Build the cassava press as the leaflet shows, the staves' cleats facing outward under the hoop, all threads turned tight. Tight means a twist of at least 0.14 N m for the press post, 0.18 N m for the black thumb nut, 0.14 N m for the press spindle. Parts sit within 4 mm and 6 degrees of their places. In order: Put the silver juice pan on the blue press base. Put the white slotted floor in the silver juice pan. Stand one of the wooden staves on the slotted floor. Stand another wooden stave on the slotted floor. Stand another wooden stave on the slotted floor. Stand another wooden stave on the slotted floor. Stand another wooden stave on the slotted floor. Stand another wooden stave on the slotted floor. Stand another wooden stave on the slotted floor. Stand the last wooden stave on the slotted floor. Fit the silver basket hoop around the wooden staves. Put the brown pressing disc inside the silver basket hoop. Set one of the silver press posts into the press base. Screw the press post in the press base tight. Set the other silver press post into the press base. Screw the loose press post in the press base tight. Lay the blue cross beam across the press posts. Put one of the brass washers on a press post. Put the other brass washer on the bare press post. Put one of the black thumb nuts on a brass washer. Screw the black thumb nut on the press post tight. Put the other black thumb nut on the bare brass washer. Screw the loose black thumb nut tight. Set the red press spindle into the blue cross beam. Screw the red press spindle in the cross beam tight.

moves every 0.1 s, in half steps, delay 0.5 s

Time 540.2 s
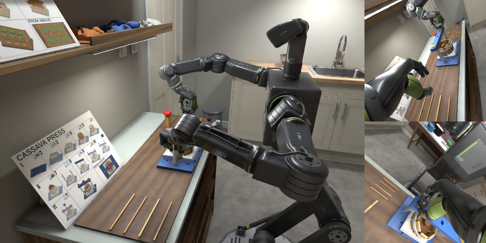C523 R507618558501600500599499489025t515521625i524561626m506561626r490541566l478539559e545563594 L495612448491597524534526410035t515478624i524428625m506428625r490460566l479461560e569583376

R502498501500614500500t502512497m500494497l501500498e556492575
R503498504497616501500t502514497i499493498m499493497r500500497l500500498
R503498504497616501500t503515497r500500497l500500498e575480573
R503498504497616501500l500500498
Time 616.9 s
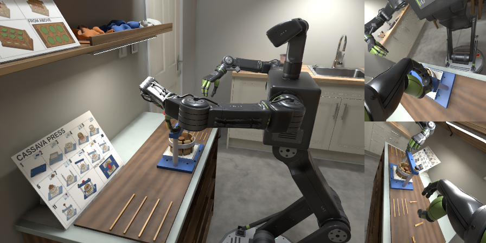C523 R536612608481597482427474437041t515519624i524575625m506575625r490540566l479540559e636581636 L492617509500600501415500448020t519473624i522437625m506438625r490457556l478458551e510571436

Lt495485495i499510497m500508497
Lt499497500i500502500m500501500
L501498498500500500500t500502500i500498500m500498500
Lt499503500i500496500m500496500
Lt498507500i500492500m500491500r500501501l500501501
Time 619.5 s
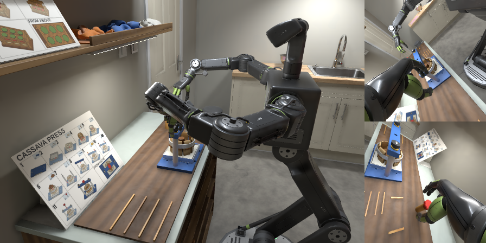C523 R495624613495600493429492430061t515509624i524585625m506585625r490540566l479540559e587572633 L493607478499599514469513406040t515481624i524426626m506425626r490460566l478461560e533572395

R495500504 L507516456504472497500
L503508481503486499500
hold
R499500502
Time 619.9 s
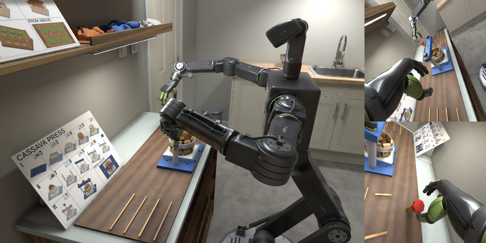C523 R478630615500600498431499428061t515509624i524585625m506585625r490540566l479540559e566575622 L494608458494597522512522403040t515481624i524426626m506425626r490460566l478461560e557577380

hold
hold
hold
hold
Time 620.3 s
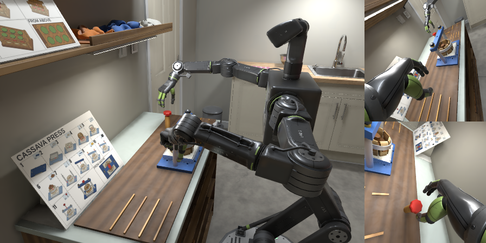C523 R476630616501600499431500428061t515509624i524585625m506585625r490540566l479540559e563575619 L495612447490597524534526410040t515481624i524426626m506425626r490460566l478461560e570580375

L502498501
hold
hold
hold
hold
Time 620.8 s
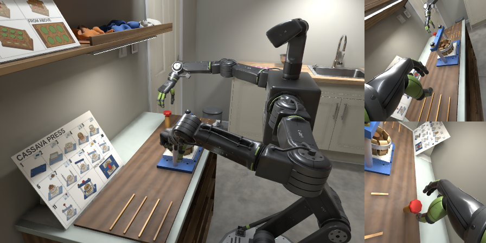C523 R476630616501600499431500428061t515509624i524585625m506585625r490540566l479540559e562575619 L495612447490597524534526410040t515481624i524426626m506425626r490460566l478461560e570580375

R504498502 L504498505
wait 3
R504520500
R504540502
R504546502
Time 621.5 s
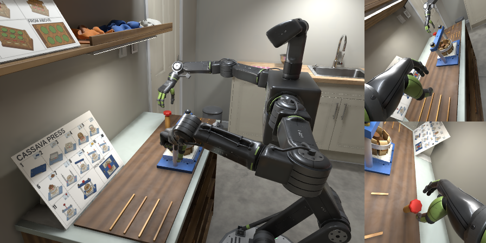C523 R476630616501600499431500428061t515509624i524585625m506585625r490540566l479540559e562575619 L495612448490597524534526410040t515481624i524426626m506425626r490460566l478461560e570579376

R504540502e493514496
R504532502e496514495
R504524502t500506500i500495500m500495500e497516496
R503516499e497512496
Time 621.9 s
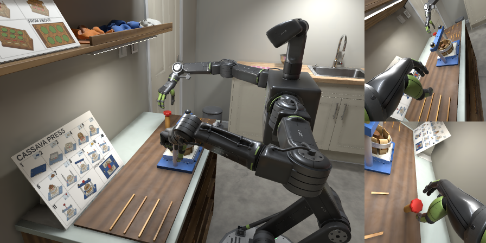C523 R476633616501600499431500428061t515509624i524585625m506585625r490540566l479540559e563576619 L495612448490597524534526410040t515481624i524426626m506425626r490460566l478461560e570579376

R502506501t500506500i500495500m500495500e496500495
Rt500504500i500495500m500495500e497500496
Rt500504500i500495500m500495500
Ri500495500m500495500
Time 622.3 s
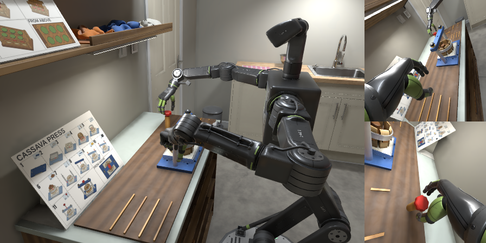C523 R477643616501600499431500428060t515510624i524584625m506584625r490540566l479540559e562581619 L495612448491597524534526410040t515481624i524426626m506425626r490460566l478461560e570579376

Rt500504500i500495500m500499500
Rt500499500i500495500m500501500
Rt501506499i500497499m500496499r500500499
Rt501514498i499494499m500492498r500500497l500500498
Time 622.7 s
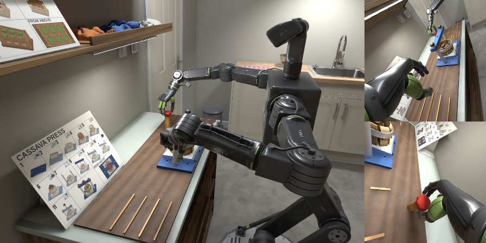C523 R476644616501600499431500428048t515516624i524578625m506578625r490540566l479540559e562581618 L495612448490597524534526410040t515481624i524426626m506425626r490460566l478461560e570579376

Rt502521496i499491498m500490497l501500497
R503494499r500500497
R503480499t501520496i499489498m500490498r500500497l501501498
R503460499l500500498
